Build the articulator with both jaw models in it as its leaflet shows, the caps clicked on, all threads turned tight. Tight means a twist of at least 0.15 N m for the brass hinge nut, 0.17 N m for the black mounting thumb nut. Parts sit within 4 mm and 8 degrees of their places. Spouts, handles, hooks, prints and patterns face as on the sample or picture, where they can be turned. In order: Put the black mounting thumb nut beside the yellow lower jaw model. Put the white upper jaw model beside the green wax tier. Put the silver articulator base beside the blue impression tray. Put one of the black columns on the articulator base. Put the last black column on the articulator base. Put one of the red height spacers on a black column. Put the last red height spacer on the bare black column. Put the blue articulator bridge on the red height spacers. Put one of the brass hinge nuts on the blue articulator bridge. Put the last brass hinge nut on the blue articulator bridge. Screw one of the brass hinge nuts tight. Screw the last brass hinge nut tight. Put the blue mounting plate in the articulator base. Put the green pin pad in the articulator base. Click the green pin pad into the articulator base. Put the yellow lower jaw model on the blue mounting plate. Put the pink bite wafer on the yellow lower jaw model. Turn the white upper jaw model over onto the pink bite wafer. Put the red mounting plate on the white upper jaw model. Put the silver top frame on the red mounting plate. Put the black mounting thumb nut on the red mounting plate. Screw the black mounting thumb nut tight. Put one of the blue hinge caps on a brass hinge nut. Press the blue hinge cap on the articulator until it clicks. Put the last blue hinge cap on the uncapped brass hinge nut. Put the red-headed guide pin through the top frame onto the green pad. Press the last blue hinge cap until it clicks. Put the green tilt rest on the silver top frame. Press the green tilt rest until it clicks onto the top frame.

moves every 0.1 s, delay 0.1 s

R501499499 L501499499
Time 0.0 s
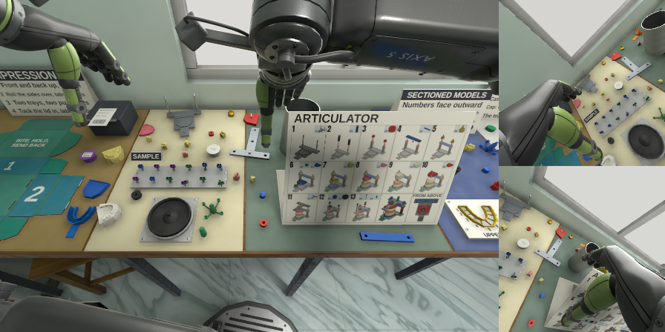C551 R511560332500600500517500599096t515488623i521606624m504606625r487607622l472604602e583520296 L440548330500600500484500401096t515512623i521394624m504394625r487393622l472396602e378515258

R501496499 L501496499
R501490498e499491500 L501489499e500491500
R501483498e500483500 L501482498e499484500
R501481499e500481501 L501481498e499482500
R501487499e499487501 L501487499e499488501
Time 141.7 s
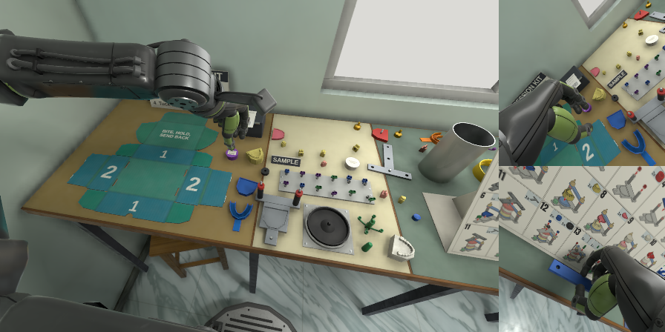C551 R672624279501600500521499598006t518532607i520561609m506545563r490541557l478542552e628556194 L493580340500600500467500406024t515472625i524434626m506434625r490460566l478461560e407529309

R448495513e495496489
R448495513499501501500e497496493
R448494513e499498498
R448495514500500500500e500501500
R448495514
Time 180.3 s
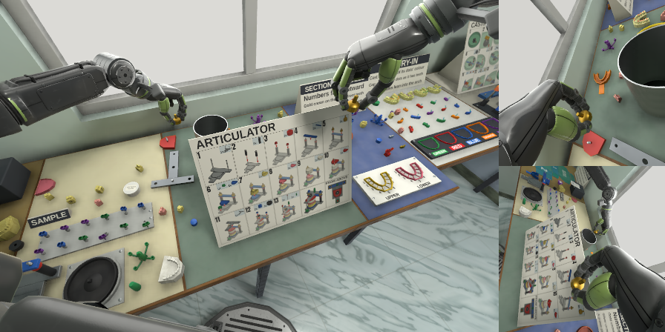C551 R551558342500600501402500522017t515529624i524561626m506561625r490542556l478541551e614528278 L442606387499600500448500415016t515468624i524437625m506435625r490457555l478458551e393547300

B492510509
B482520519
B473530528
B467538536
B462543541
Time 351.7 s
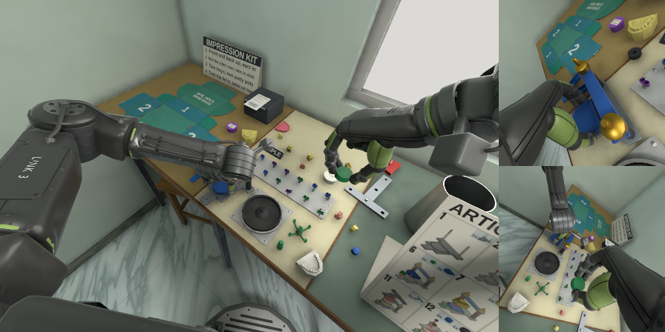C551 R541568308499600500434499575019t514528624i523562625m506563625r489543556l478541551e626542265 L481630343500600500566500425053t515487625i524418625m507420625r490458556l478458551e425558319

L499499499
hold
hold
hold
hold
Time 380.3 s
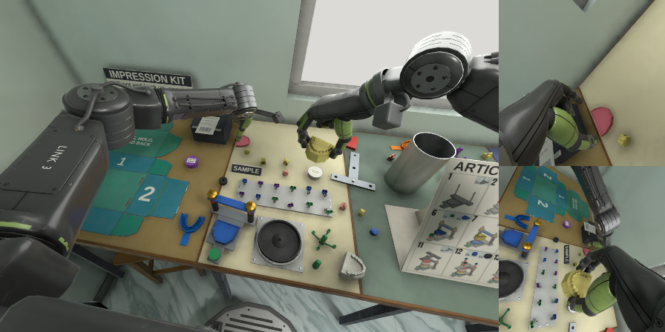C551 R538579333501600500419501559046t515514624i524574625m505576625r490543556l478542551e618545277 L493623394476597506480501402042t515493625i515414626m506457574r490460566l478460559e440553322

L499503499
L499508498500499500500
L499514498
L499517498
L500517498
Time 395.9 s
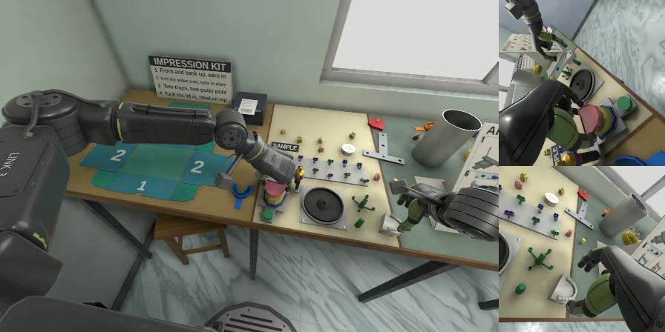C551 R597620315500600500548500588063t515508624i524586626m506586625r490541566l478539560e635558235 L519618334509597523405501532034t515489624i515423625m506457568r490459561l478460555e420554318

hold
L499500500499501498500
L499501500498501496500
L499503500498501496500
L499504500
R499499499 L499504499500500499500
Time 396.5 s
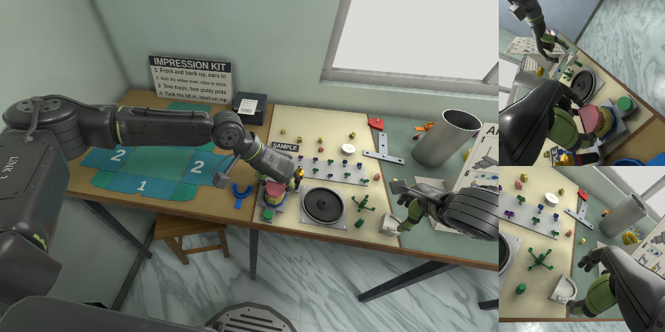C551 R597620315500600500548500588063t515508624i524586626m506586625r490541566l478539560e635558235 L519619335513597521406506533034t515489624i515423625m506457568r490459561l478460555e419556317

L500504498
L499503499
hold
hold
hold
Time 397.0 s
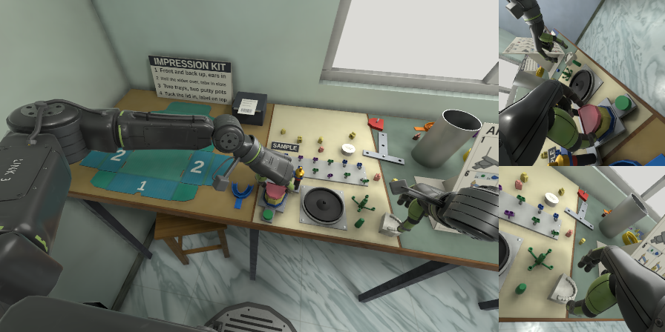C551 R597620315500600500548500588063t515508624i524586626m506586625r490541566l478539560e635558235 L519621335514597521406506533034t515489624i515423625m506457568r490459561l478460555e419558317

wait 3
R496498498500501500500 Lt500496500i500504500
R494498497501502500500 L499499499t500498500i500502500
R493498497501502499500 L499494499t500501500i500499500
R493498497e499500506 L499488499t500503500i500497500
R495498497500501500500e500497504 L499479499t500505500i500496500
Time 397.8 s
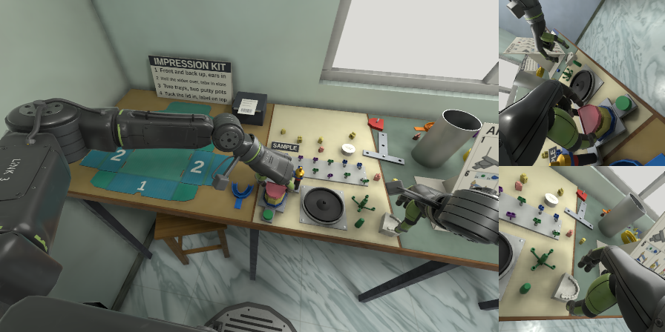C551 R595620314501600501550499587063t515508624i524586626m506586625r490541566l478539560e635559237 L519619335514597521406506533036t515490624i515421626m506457568r490459561l478460555e419557317

L499473499t500504500
L499476499t501500500i500496500m500500503r500500502l500500502
L499483499t500498500i500497500m500500504
L499490499m500500505
Lr500500502l500500502
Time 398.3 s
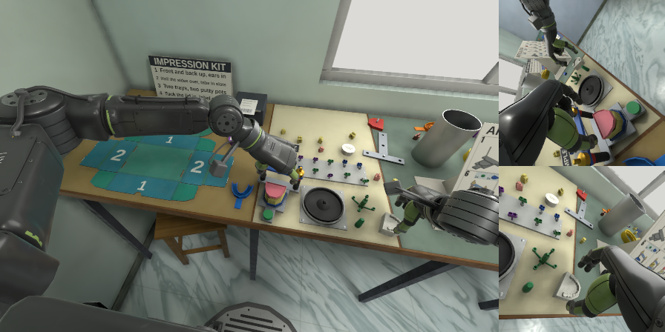C551 R594620314500600501551499586063t515508624i524586626m506586625r490541566l478539560e635558237 L519609335514597521406507533041t515492624i515416626m506457571r490459563l478460557e418552317

R499499500 Lm500500502r500500502
hold
R499500499 Lm500500501r500501501l501500501
R499503499 Lr500501501
R499508499
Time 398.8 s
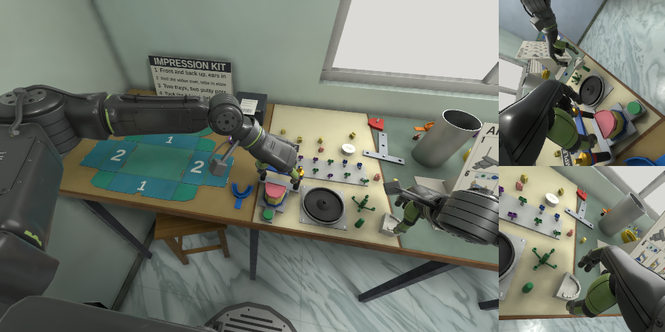C551 R594620314500600501551499586063t515508624i524586626m506586625r490541566l478539560e635558237 L519608335514597521406507533040t515492624i515416626m506457574r490459565l478461559e418552317

R499514499499499500500 Lr500500501
R499517499 Lr500500501
R499516499
R499513499
R499508499
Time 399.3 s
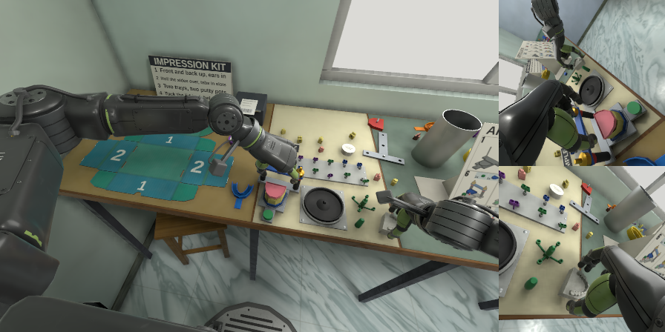C551 R594628313500600500550500587063t515508624i524586626m506586625r490541566l478539560e634561238 L519609335514597521406507533040t515492624i515416626m506457574r490460566l479461559e418552317

R499503500
hold
R499500499
Rt500505500i500496500m500495500
hold
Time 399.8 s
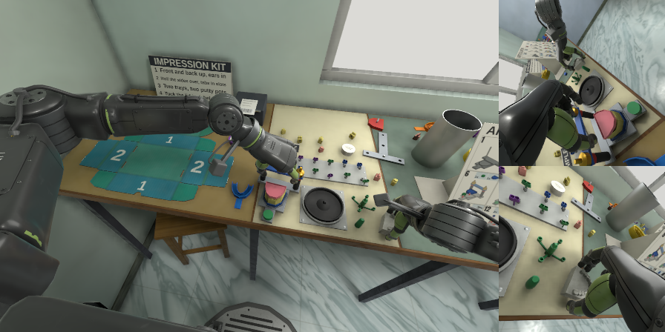C551 R595631314500600500550500587063t515508624i524586626m506586625r490541566l478539560e634562239 L519609335514597521406507533040t515492624i515416626m506457574r490460566l479461559e418552317

Rm500495500
Rt500504500i500496500m500495500
Rt500504500i500496500m500495500
Rt500504500i500495500m500495500
Rt500504500i500494500m500495500
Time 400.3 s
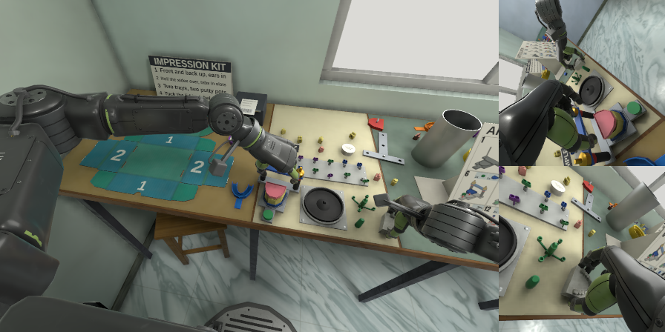C551 R595631314500600500550500587049t515514625i524580626m506577625r490541566l478539560e634562239 L519609335514597521406507533040t515492624i515416626m506457574r490460566l479461559e418552317

Rt500501500i500499500m500499500
Rt500506499i499498499m500499499r500500499l501500499
Rt501511499i499497499m500497499r500500497l501500497
Rt501513498i499495499m500495498
Rt501511499m500495499r500500497l501500497
Rt501512498i500492499m500493498r500500497l501500497
Rm500494499
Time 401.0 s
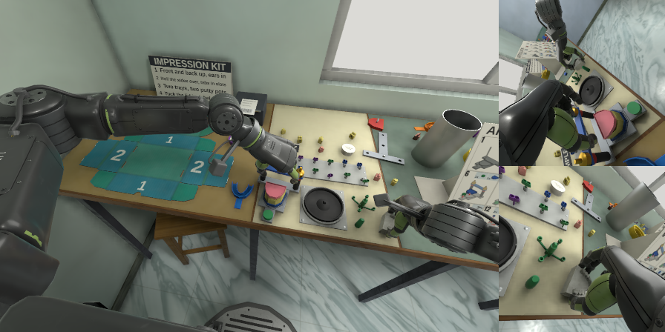C551 R595631314500600500550500587046t515516624i524579625m506576625r490540563l479539557e634562238 L519609335514597521406507533040t515492624i515416626m506457574r490460566l479461559e418552317

Rr500500497l500500498
Ri499493499r500500497l500500498
Lt500502500i501496500m500500504
Rt500512499r500501498l500501498 Lt500508501i503489501m499495523
Lt500515500i505486500m498472544
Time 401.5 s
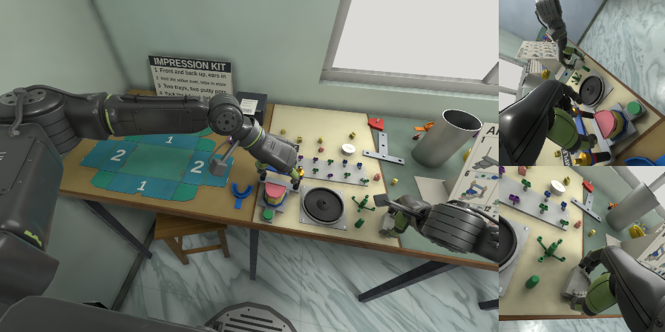C551 R595631314500600500550500587046t515516624i524578625m506576625r491540558l479539553e634562239 L519609335514597521406507533045t515494624i516411626m506457581r490460566l479461559e418552317

Lt500518499i506483498m499448544
Rr499501499l500501499 Li506489498m499447527
Lm502462508
Lm502482501
Rr500501499l500501499 Lm502492500
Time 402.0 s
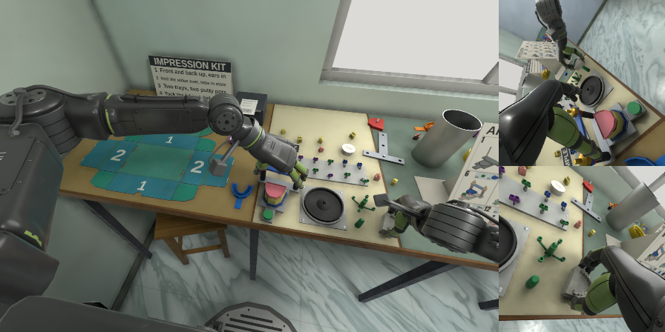C551 R595631314500600500550500587046t515515625i524578625m506576625r490542557l478541552e634562239 L519609335514597521406507533096t515512623i523395624m505399626r490460566l479461559e418552317

hold
hold
R499493499 L499497500498498499500
R499487499 L498494500496495499500e500496500
R498478500 L497490501493492498500e497494499
R498472501500500501500 L496487501490489497500
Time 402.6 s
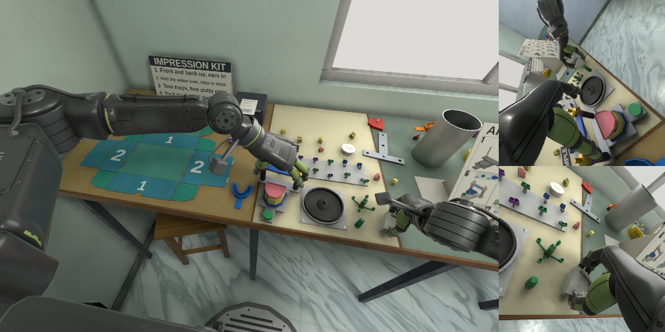C551 R594628313500600500550500587046t515515625i524578625m506576625r490542556l478542551e634561238 L519608335514597518405508529096t515512623i524394624m507394626r490460566l479461559e418552317

R495472503498501504500 L496486502489487497500
R491474507496501508500 L495485502488486497500
R487479511494501511500 L495485502488486496500
R484483514492502514500 L496485502488486496500t500490501i500507501m500506500
R482484515491503516500 L495486502488486495500t500484501i500515501m500512500
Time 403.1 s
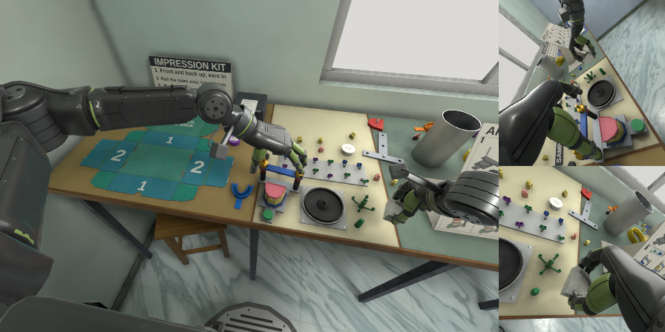C551 R591615317489599494551510586046t515515625i524578625m506576625r490542556l478542551e634558240 L517601336518598502402518503096t515512623i524395624m507394626r490460566l479461559e413550315

R482484515492502516500 L495486502489487495500t500485501i500514501
R482484514492502516500 L495486502489487494500t500488500i500511500m500511500
R482485514492503516500 L495485501490486493500t500494500i500504500m500511500
R482485514492503516500 L495486502490486492500t500495500i500504500m500510500e487496493
R482485514493502516500t502512498i500494500r500501500 L496487503491486492500i500504500m500505500
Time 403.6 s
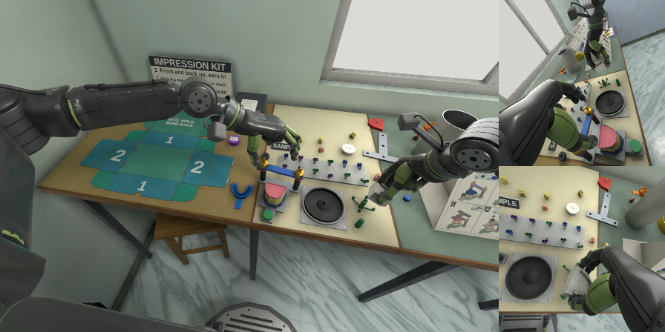C551 R580607324459589480547539579046t515515625i524578625m506576625r490542556l478542551e632558250 L515593336530594487407526473067t515493624i524412626m506410626r490460566l479461559e407549312

R483486514493502516500 L497487504491486492500t501500500i500499500m500500499
R483486514493502516500e493501517 L498488505492487491500t500495500i500501500m500502500r500500499l500500499
R482486514493503517500e492501518 L499489506493487490500t500501500m500501500r500501500l500501500
R482486514493503517500 L499489507493486489500t500497500i500503500m500503500r500500499l500500499
R482486513493502516500 L499488507494486489500t500501500m500501500r500500501l500500501
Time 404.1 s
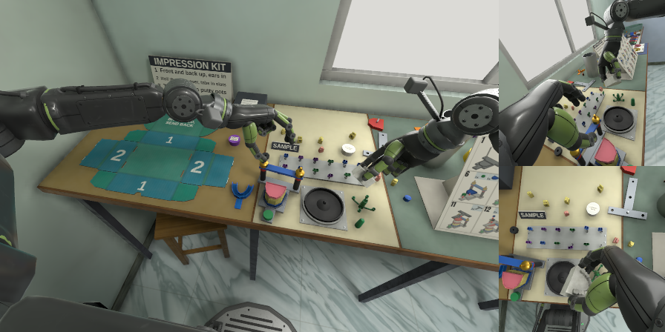C551 R569598333431566470533565569046t516516624i524578626m506576625r490543556l478542551e627559262 L515586340552584483426535443059t515489625i524414626m506416625r490460566l479461559e401546307

R482486513493502516500 L499488505494486489500i500502500
R482487513493503517500 L500488504494486489500
R482487513494503517500 L501489504494487488500
R482487513494502517500 L500489505495487488500
R481487513494502517500 L500488505496486488500
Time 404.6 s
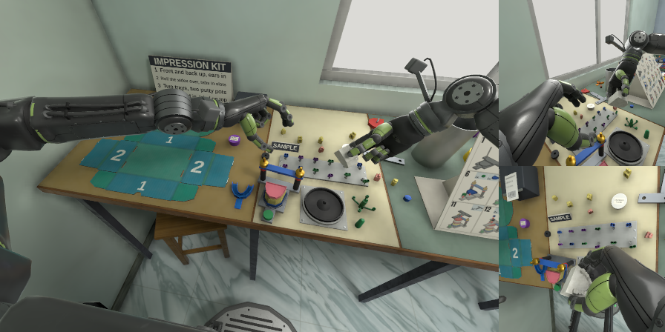C551 R558590341413537467512581558046t516516624i524578626m506576625r490543556l478542551e621564270 L516579344572569491451541423058t515489624i524416626m506417625r490460566l478461560e397556304

R481487513494503517500 L500488505498486488500
R481487513494503517500 L500488505499486487500
R481488513494503517500 L501488505499486487500
R481487513495502517500 L501489505499486487500
R481487512495502517500 L501489505500486487500
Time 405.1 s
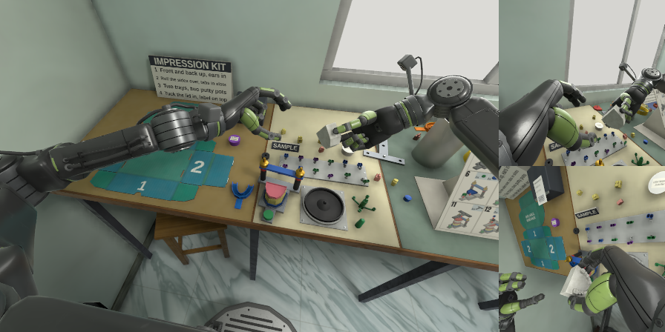C551 R548583348405506468489587548046t516516624i524578626m506576625r490543556l478542551e615568276 L516573347585553507479545413058t515489624i524416626m506417625r490460566l478461560e399575300

R481487512495503517500 L501489505500487488500
R481488512495503516500 L501491503500491491500
R482489511495502515500e485507511 L501494501500494494500
R486491508496502512500e489505508
R491494504498501507500e492505505
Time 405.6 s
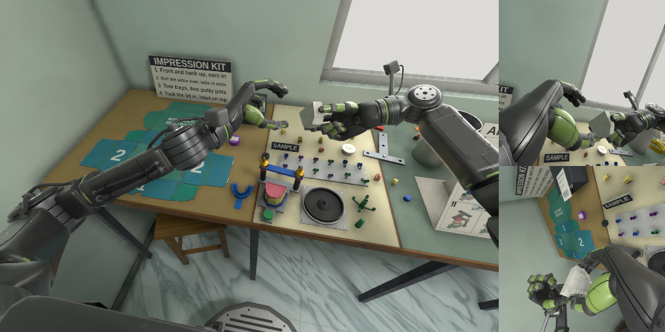C551 R538576355407474473464584541046t516516624i524578626m506576625r490543556l478542551e607574282 L517569350590536525506546411058t515489624i524416626m506417625r490460566l478461560e408592296

R496496501499501503500
hold
hold
hold
L499499499
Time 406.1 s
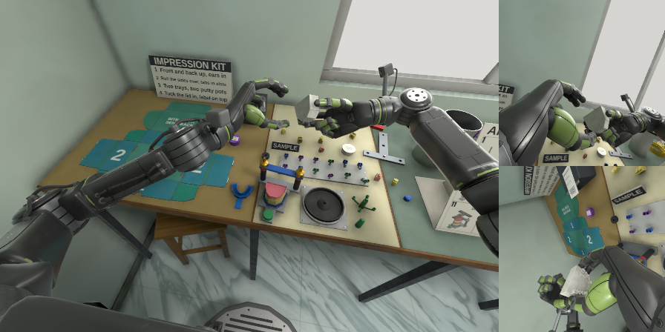C551 R536574356409467475459582539046t516516624i524578626m506576625r490543556l478542551e605576283 L517568350590536525507546412058t515489624i524416626m506417625r490460566l478461560e408592296

hold
R500499498
hold
R500499498
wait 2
Rt500511499 L503500501
L508502502500500499500
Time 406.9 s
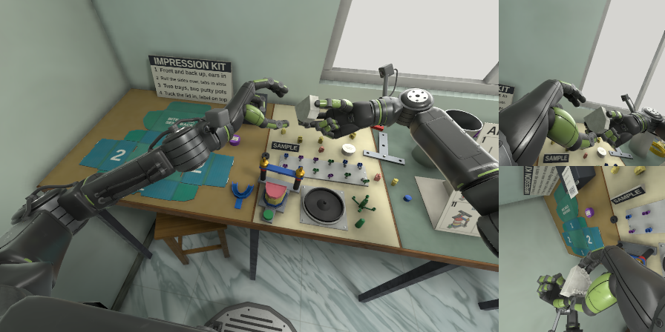C551 R536574356409467475459582539046t515516624i524578626m506576625r490543556l478542551e605576282 L517569351590536525507546412058t515489624i524416626m506417625r490460566l478461560e409592296

L514505504500499498500
L518508506499499498500
L519508506
L518506505500500499500
L515505503
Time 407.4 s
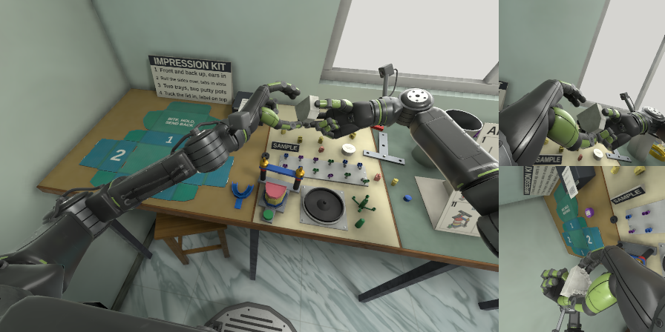C551 R536574356409467475459582539046t515516624i524578626m506576625r490543556l478542551e605576282 L526572354590534526508545411058t515489624i524416626m506417625r490460566l478461560e417597297

L511503501
L507501500
L504500500
hold
hold
